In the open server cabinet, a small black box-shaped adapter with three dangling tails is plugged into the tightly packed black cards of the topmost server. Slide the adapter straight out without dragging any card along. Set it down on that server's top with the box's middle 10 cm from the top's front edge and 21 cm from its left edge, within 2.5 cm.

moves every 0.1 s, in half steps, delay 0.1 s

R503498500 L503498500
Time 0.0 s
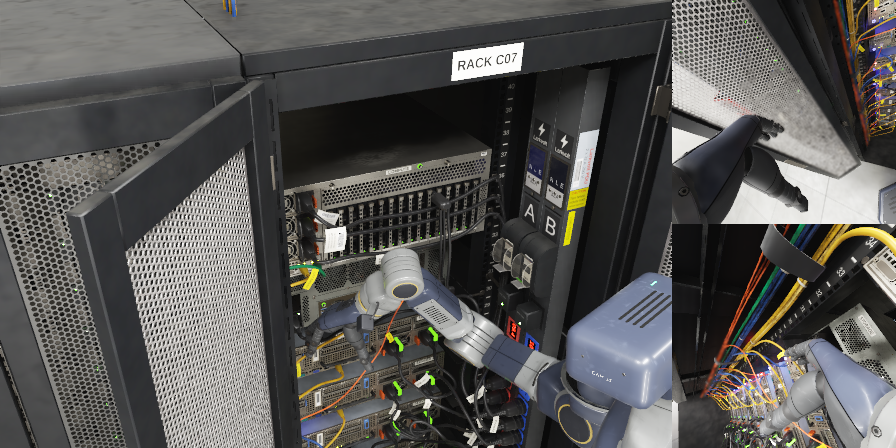C529 R497705484500600500408500539096t515488623i521606624m504606625r487607622l472604602e564711504 L503705368500600500592500461096t515512623i521394624m504394625r487393622l472396602e512685286

Rm500498500
Ri498500500m500481499r500489501l500498501
Ri496500500m500456485r500458494l502476507
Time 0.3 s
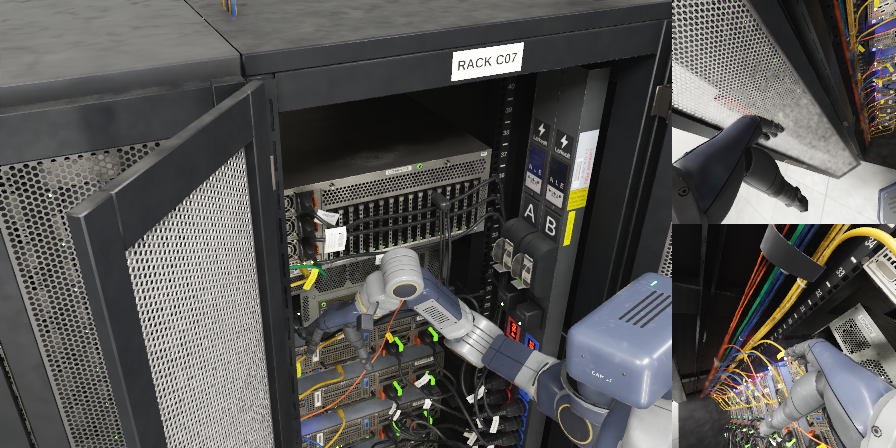C529 R497705484500600500408500539096t515488623i521606624m504605625r487606622l472604602e564711504 L503705368500600500592500461096t515512623i521394624m504394625r487393622l472396602e512685286

Ri495500500m502444462r502436467l506446496
Rm502458456r503448447l507438468
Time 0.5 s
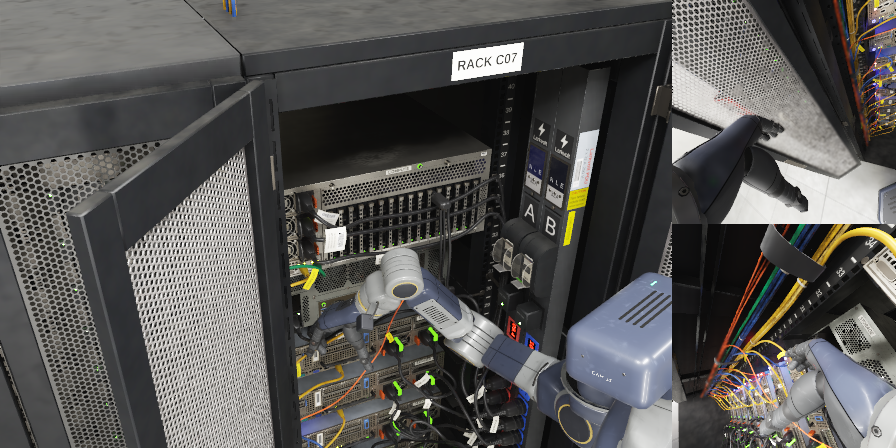C529 R497705484500600500408500539086t515488623i518605624m504574618r487579621l473590608e564711504 L503705368500600500592500461096t515512623i521394624m504394625r487393622l472396602e512685286

Ri498500500m502481468r502475456l504461454 L504500498
Rl502488462
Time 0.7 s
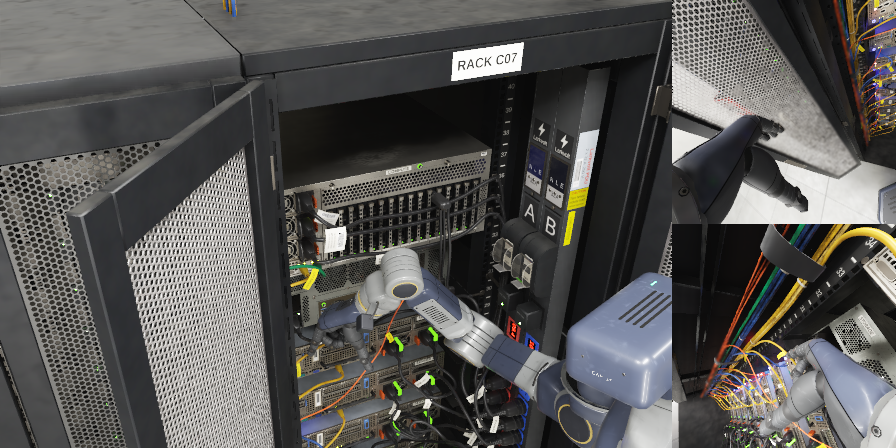C529 R497705484500600500408500539072t515488623i516604624m506545586r490540581l478542588e564711504 L503705368500600500592500461096t515512623i521394624m504394625r487393622l472396602e512685286

Rm500499493l500500484
Rt500501500i499499500m500500495r500501495l501501494
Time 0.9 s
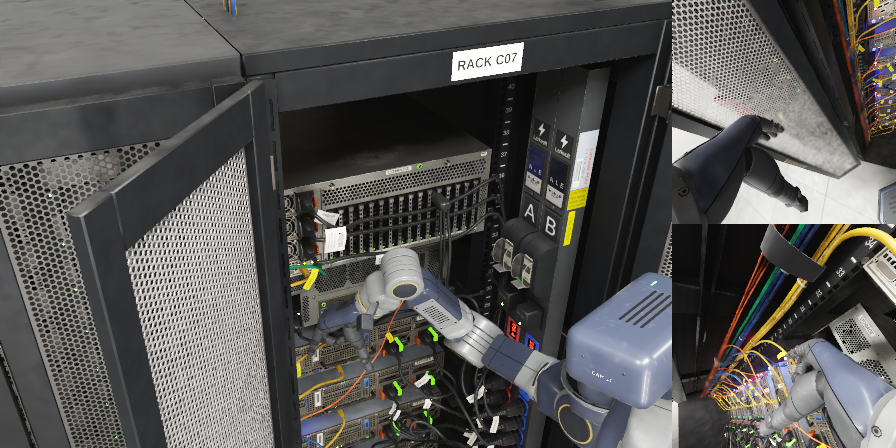C529 R497705484500600500408500539071t515488623i516605624m506543579r490539571l478539563e564711504 L503705367500600500592500461096t515512623i521394624m504394625r487393622l472396602e512685286

R495494478499496510500t500509501i499491501e503494503
R482486446498492524500t500513501i500489501e512486510
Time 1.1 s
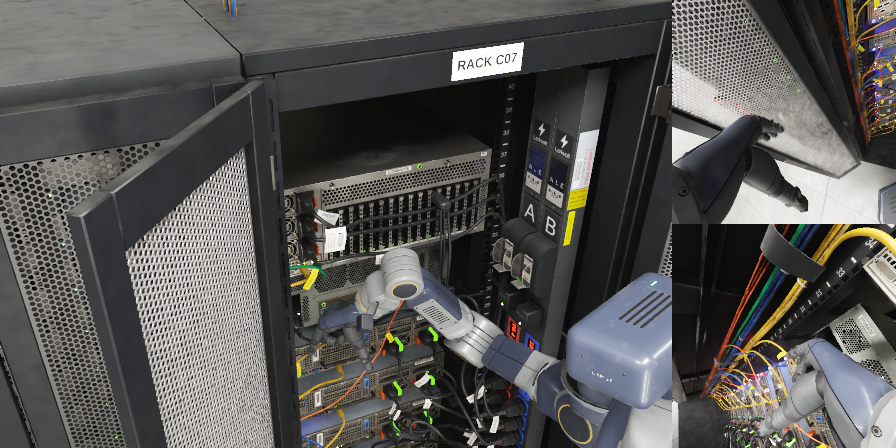C529 R496705484499600500408499539070t515489623i515604624m506544575r490540568l479539560e564711504 L503705367500600500592500461096t515512623i521394624m504394625r487393622l472396602e512685286

R479478425496488533500t500515501i500485501e509490508
R483474418495486535500t500513500i500487500e495506496
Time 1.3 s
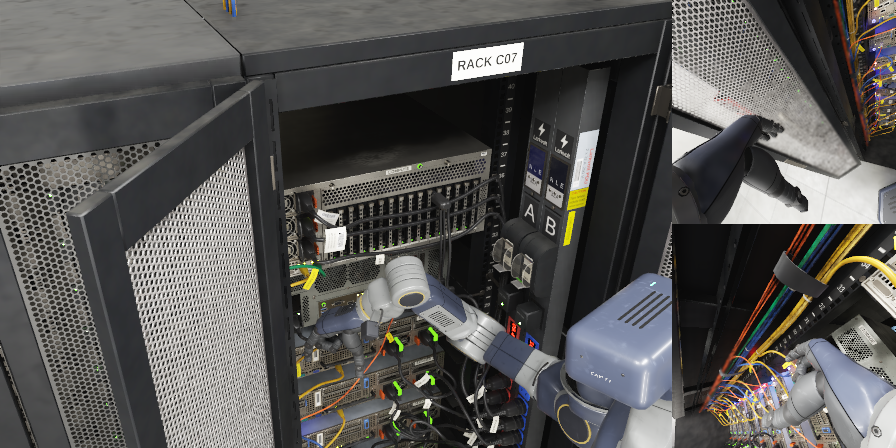C529 R493703477488599499407490536056t515498624i515595625m506544574r490540567l479539559e566710505 L503705368500600500592500461096t515512623i521394624m504394625r487393622l472396602e512685286

R485472415495486535500t500513500i500487500e483518486
R485470418493486533500t500514500i500488500e478522482
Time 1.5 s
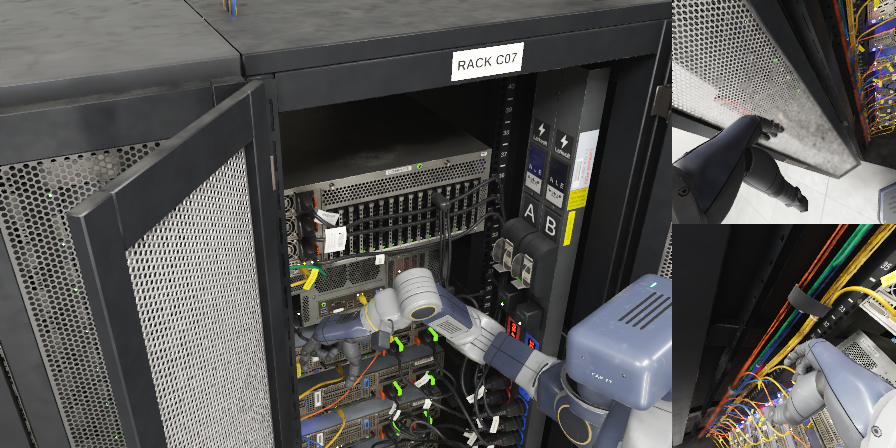C529 R491700468476597496407478531044t515506624i515586625m506544574r490540567l479539559e565710505 L503705367500600500592500461096t515512623i521394624m504394625r487393622l472396602e512685286

R490466421492488535500t500513500i500488500e478520479
R493464424492490535500t500501500i500498500e480520483
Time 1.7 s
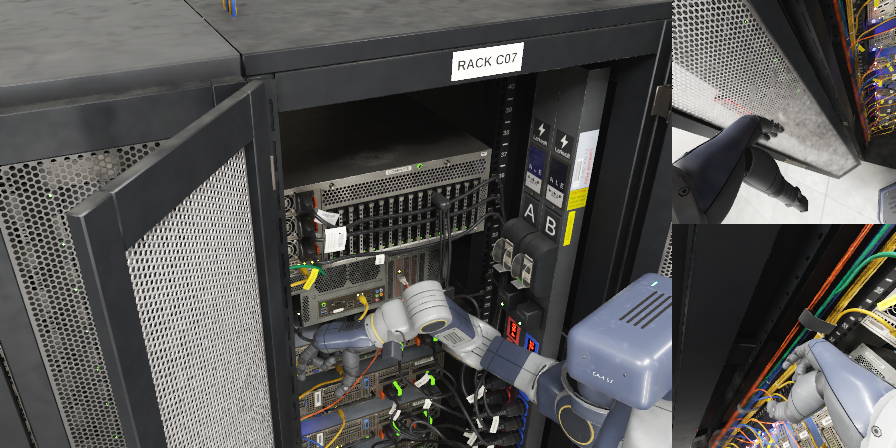C529 R489696458464593492409467527032t515514624i515579625m506544574r490540567l479539559e563712503 L503705367500600500592500461096t515512623i521394624m504394625r487393622l472396602e512685286

R495462428493492536500t501513498i502486498m500500498r500500498l500500499e475518477
R495460434493494536500t500501500i500497500m501500500r500500499l500499500e470524470
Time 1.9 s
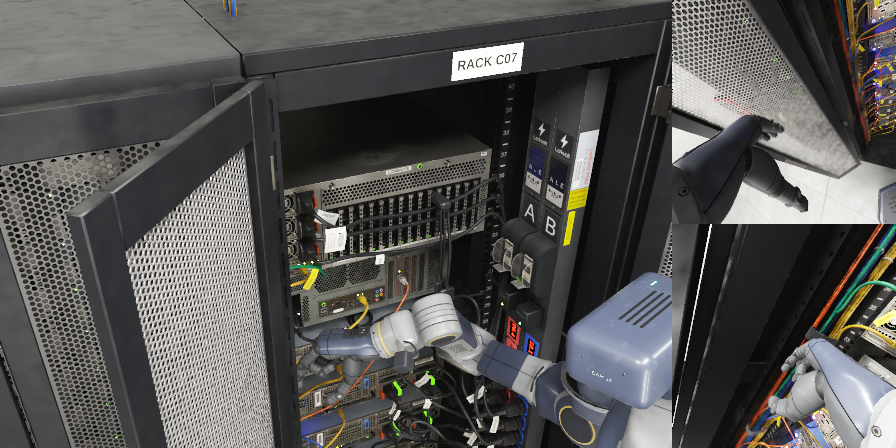C529 R487692450452587488414456525028t515517624i515576625m506543574r490540567l479539559e561713501 L503705367500600500592500461096t515512623i521394624m504394625r487393622l472396602e512685286

R495456444495498537500t500503500m500500501e472520471
R493456452495502537500t500510498i500490498m500500501
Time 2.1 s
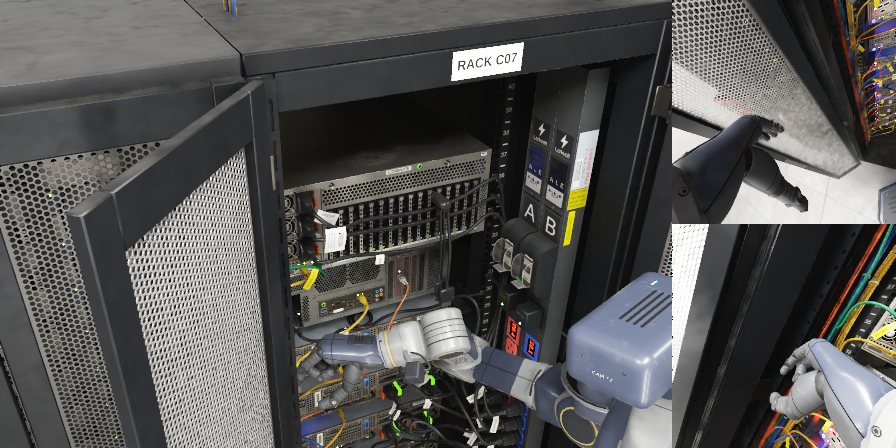C529 R486687443441579486420445524019t516522624i516570625m506543573r490540566l479539559e557716498 L503705367500600500592500461096t515512623i521394624m504394625r487393622l472396602e512685286

R494456461496504536500t502527492i503474491m500500497r500500497l500501498
R497458469496506536500t500506499i500494499m500500499r500501500l500501500
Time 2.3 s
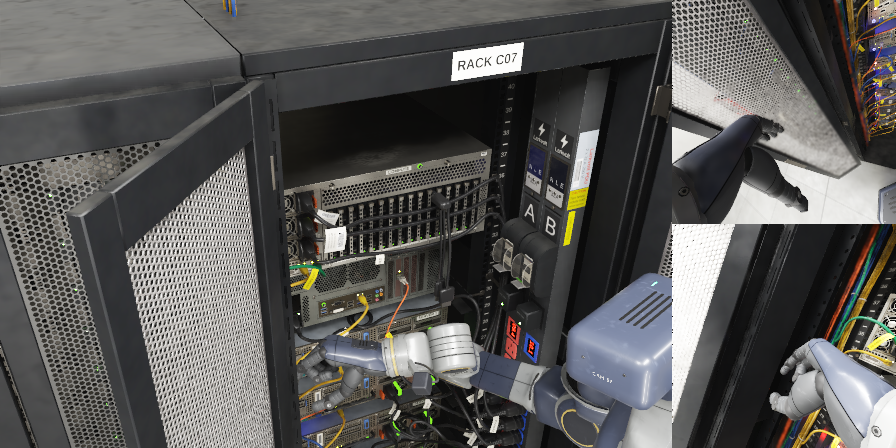C529 R484682438430570485429435526013t516527623i516565624m506543574r490540566l479539559e554717495 L503705367500600500592500461096t515512623i521394624m504394625r487393622l472396602e512685286

R501458477493508536500t499490503i499512503m500500501r500500501l500500501
R504460485493508536500
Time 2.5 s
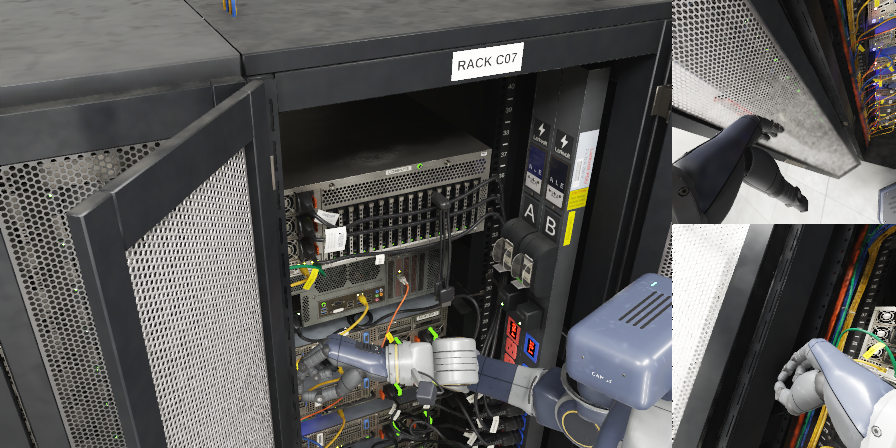C529 R483677435421560486439426529000t516536621i517556622m506543572r490540565l478540558e552718493 L503705367500600500592500461096t515512623i521394624m504394625r487393622l472396602e512685286

R509462492492510535500t499489502i499511502
R512464495490512534500t500496500i499511502e493516484
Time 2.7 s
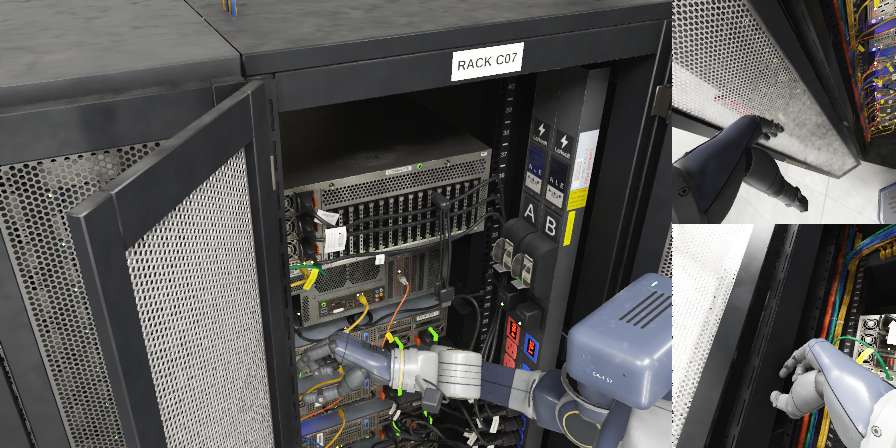C529 R484672434413548487450420533015t515524625i516565624m506543574r490540566l478539560e551720491 L503705367500600500592500461096t515512623i521394624m504394625r487393622l472396602e512685286

R517466498489512532500i499508501e496516486
R522468505486514533500i499502500e497522485
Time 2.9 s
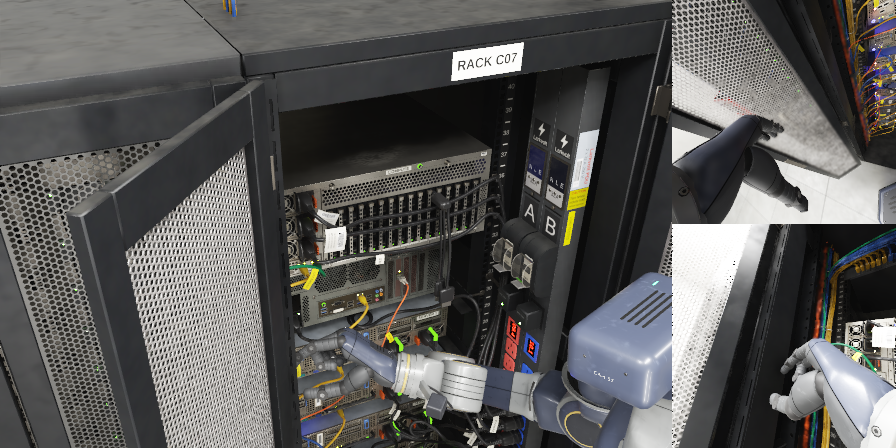C529 R485668433408537490462416538021t515522624i515572626m506543574r490540566l478539560e550722489 L503705367500600500592500461096t515512623i521394624m504394625r487393622l472396602e512685286

R529470512484516531500i500499500
R537472518484516528500
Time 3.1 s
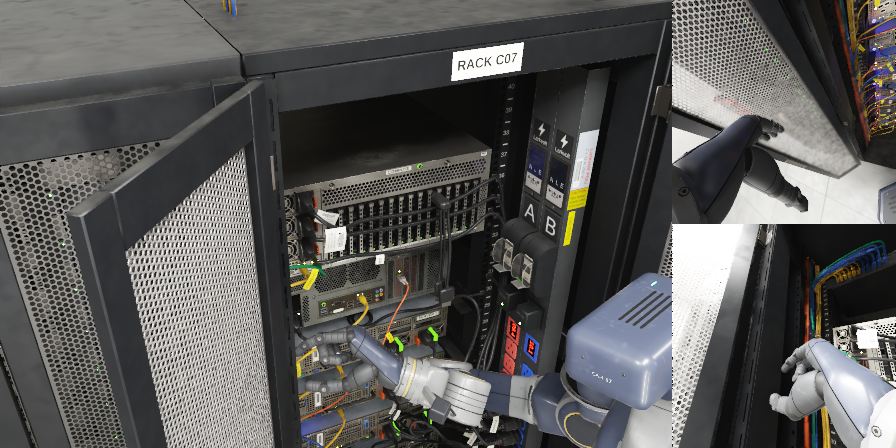C529 R487664434403525493475414545022t515522624i515574626m506543574r490540566l478539560e550724487 L502705367500600500592500461096t515512623i521394624m504394625r487393622l472396602e512685286

R539474522484518528500i500498500
R539476525483520527500
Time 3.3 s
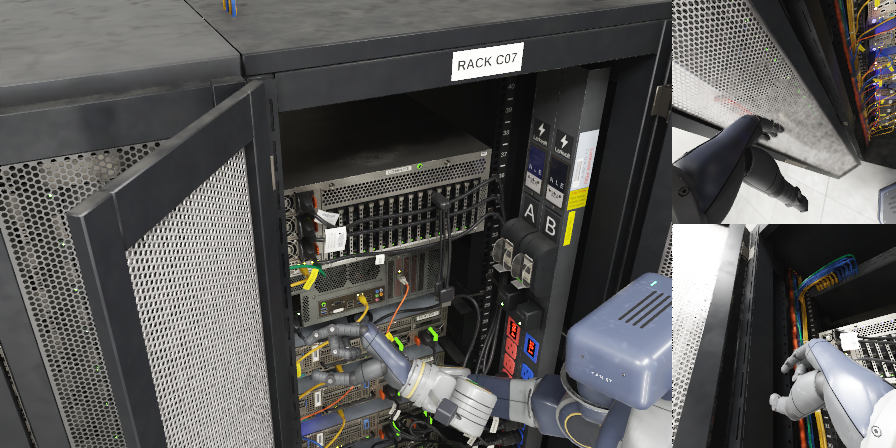C529 R490661436401514498486415551022t515521624i515573626m506543574r490540566l478539560e549726485 L503705367500600500592500461096t515512623i521394624m504394625r487393622l472396602e512685286

R538478526484522526500
R538478526484524523500e485500487
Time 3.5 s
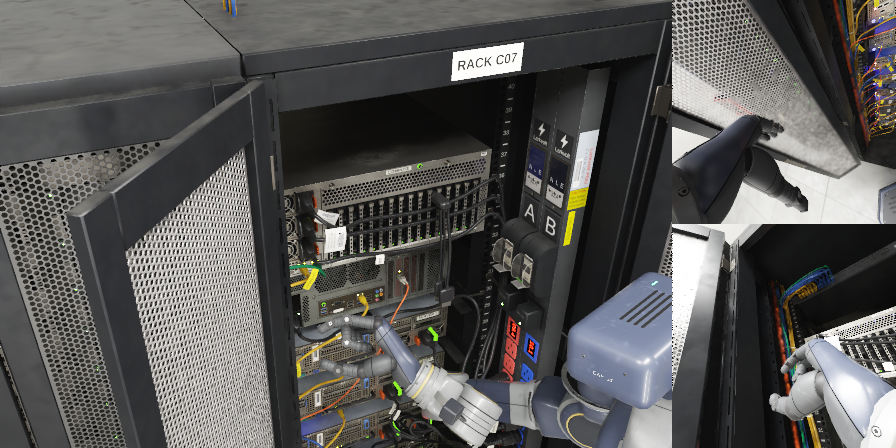C529 R495658439400504505499418557021t515521624i515572626m506543574r490540566l478539560e548728482 L503705367500600500592500461096t515512623i521394624m504394625r487393622l472396602e512685286

R540478530484524523500e484490484
R543478530484524523500e484492484
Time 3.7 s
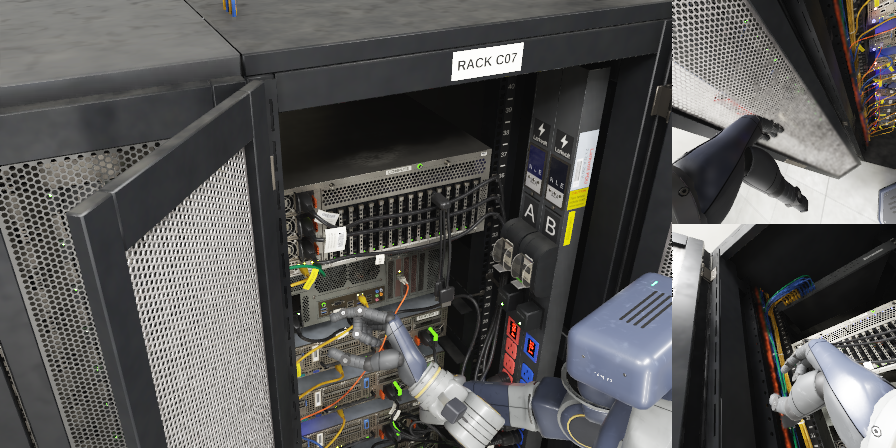C529 R498656442401496514511422562021t515521624i515572626m506543574r490540566l478539560e547728481 L503705367500600500592500461096t515512623i521394624m504394625r487393622l472396602e512685286

R544478532484524523500
R547476534482526522500e483506470
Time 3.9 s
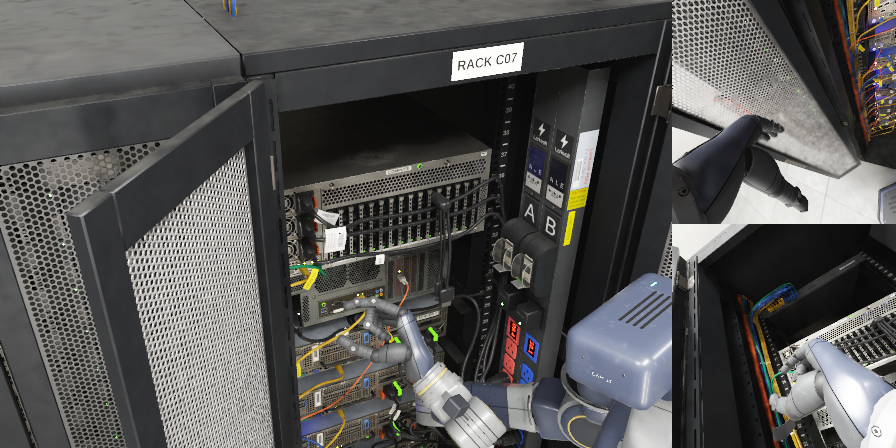C529 R503653446403489523523428565021t515521624i515572626m506543574r490540566l478539560e545727479 L503705367500600500592500461096t515512623i521394624m504394625r487393622l472396602e512685286

R547476537482526522500e485520456
R548476540482524522500e488526451
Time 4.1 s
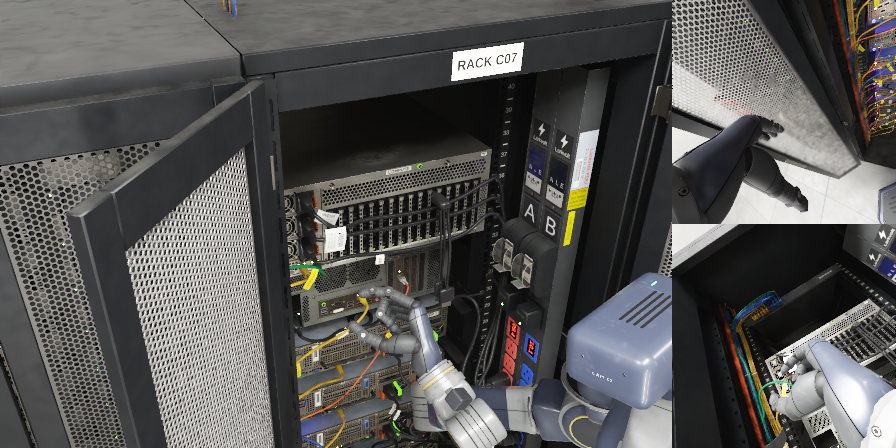C529 R508650450407483533536435567021t515521624i515572626m506543574r490540566l478539560e543727476 L503705367500600500592500461096t515512623i521394624m504394625r487393622l472396602e512685286

R548476545481524520500e489522454
R549474551480526517500e486514454
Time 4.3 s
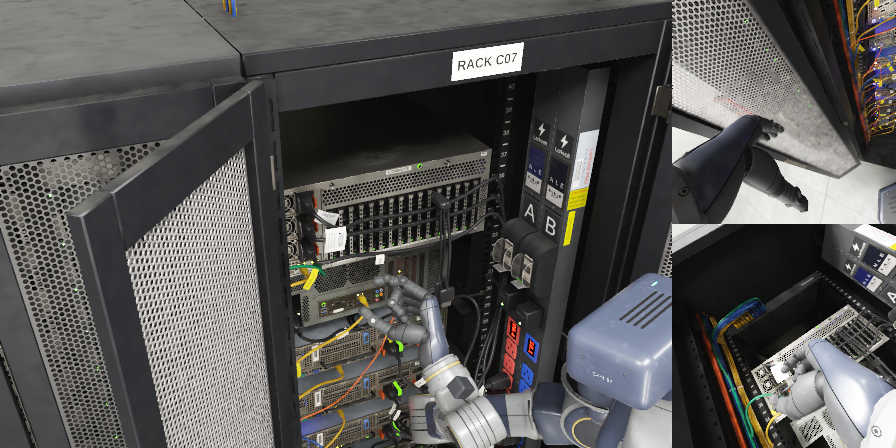C529 R513647455412479542546443568021t515521624i515572626m506543574r490540566l478539560e542730471 L503705367500600500592500461096t515512623i521394624m504394625r487393622l472396602e512685286

R549474554480528517500e485504456
R550474555479528516500e483492465
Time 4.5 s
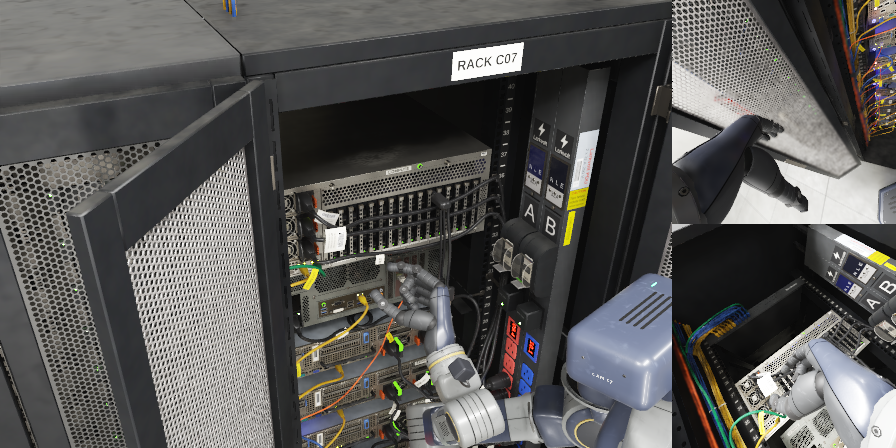C529 R518645461418477553556451566021t515521624i515572626m506543574r490540566l478539560e540732465 L503705367500600500592500461096t515512623i521394624m504394625r487393622l472396602e512685286

R550474555478526513500e480482468
R549476554477526512500e479474469
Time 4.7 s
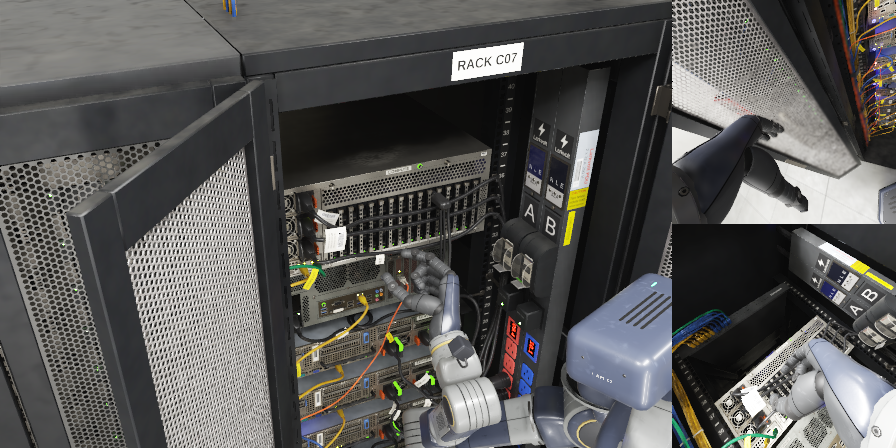C529 R523642468425478562566460564021t515521624i515572626m506543574r490540566l478539560e538731461 L503705367500600500592500461096t515512623i521394624m504394625r487393622l472396602e512685286

R545478553475526511500e477470468
R544480550474526509500e477466468
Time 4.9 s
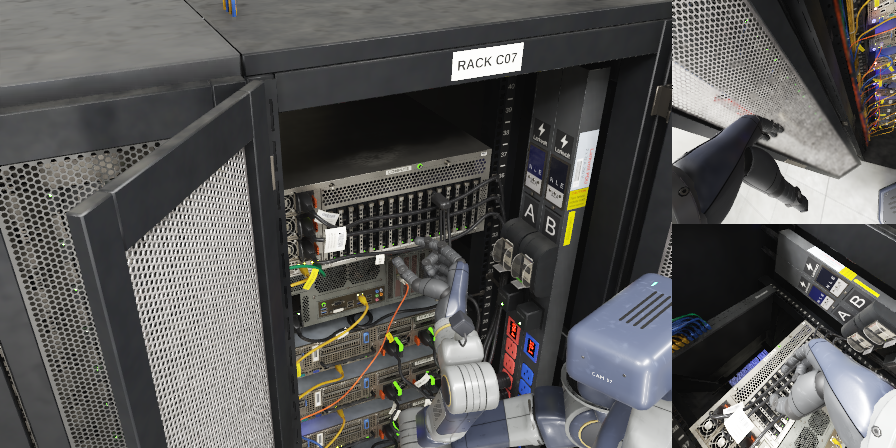C529 R529639474433481571573468560021t515521624i515572626m506543574r490540566l478539560e535728458 L503705367500600500592500461096t515512623i521394624m504394625r487393622l472396602e512685286

R543484549474526507500e478464466
R541486547472524505500e479458469
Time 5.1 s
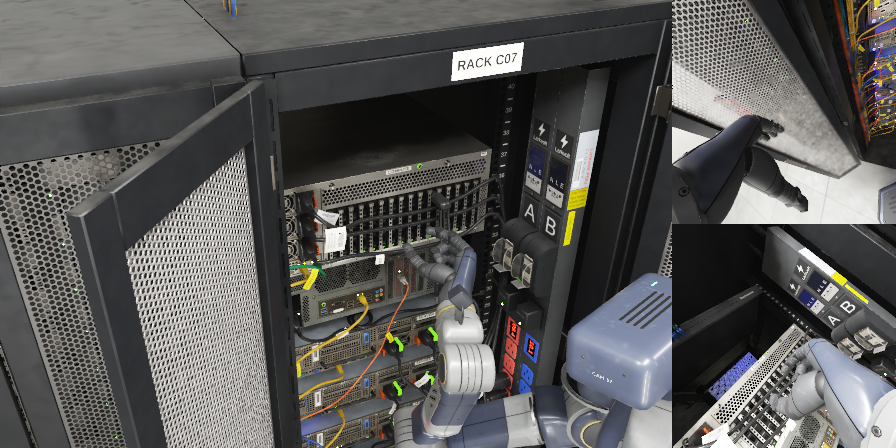C529 R533638479440486579579476556021t515521624i515572626m506543574r490540566l478539560e533724454 L503705367500600500592500461096t515512623i521394624m504394625r487393622l472396602e512685286

R540488546471522504500e480456465
R542488546471522504500e482452469
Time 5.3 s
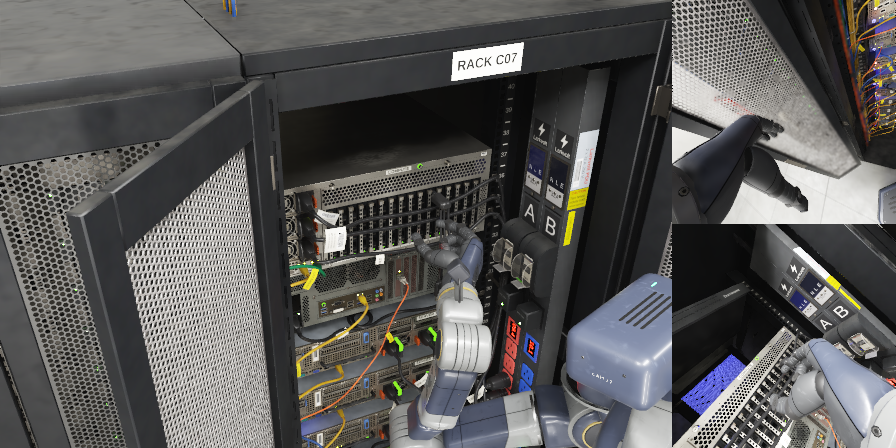C529 R537637485448495585585484551021t515521624i515572626m506543574r490540566l478539560e530720451 L503705367500600500592500461096t515512623i521394624m504394625r487393622l472396602e512685286

R542490546471520504500e485448472
R540494546469518503500e487446484
